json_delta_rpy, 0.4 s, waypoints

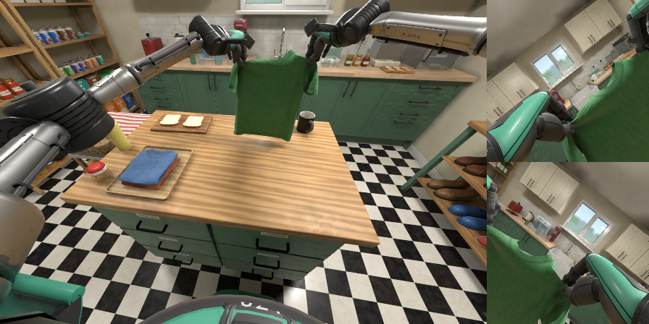R 763 -116 1278, 52 12 -85, 83 18 53, 0, tips 15 39 124, 22 50 126, 7 48 126, -13 47 121, -28 49 109. L 762 120 1263, 58 -13 -81, -79 17 -59, 0, tips 15 -37 126, 22 -52 126, 3 -51 126, -13 -47 122, -28 -49 109. Base. Head 9 43. Camera 95 12 1418, 70 11 -70, 15 -99 0

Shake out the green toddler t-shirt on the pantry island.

{"right": {"position": {"x": -46.0, "y": 1.2, "z": -40.6}, "rotation": {"roll": 0.0, "pitch": -0.6, "yaw": -0.1}, "thumb": {"thumb_x": 3.8, "thumb_y": 34.8, "thumb_z": -18.1}, "index": {"index_x": -2.8, "index_y": -20.0, "index_z": -9.9}, "middle": {"middle_x": -2.4, "middle_y": -11.0, "middle_z": -6.7}, "ring": {"ring_x": 0.0, "ring_y": 0.7, "ring_z": -0.3}, "little": {"little_x": 0.1, "little_y": 0.4, "little_z": 0.0}}, "left": {"position": {"x": -43.4, "y": 1.8, "z": -50.5}, "rotation": {"roll": -0.1, "pitch": -0.1, "yaw": -0.1}, "thumb": {"thumb_x": 4.6, "thumb_y": -39.5, "thumb_z": -19.7}, "index": {"index_x": -3.5, "index_y": 22.3, "index_z": -10.1}, "middle": {"middle_x": 1.8, "middle_y": 10.3, "middle_z": -5.5}, "ring": {"ring_x": 0.1, "ring_y": -0.6, "ring_z": -0.2}, "little": {"little_x": 0.1, "little_y": -0.7, "little_z": 0.0}}, "base": {"forward": 0.5, "left": 0.0, "turn_left": 0.0}}
